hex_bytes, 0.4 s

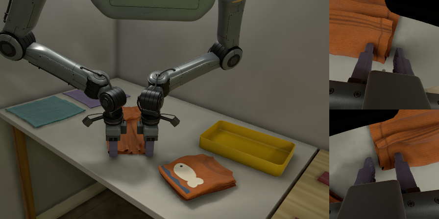R -22 593 978, -1 99 12, -13 -12 98, 35. L -149 592 963, -2 99 12, 14 12 -98, 36. Base. Camera 612, 2 40 92, 100 -6 0

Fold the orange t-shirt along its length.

7F67F98488008008009FB8038078508008008009F0800800800
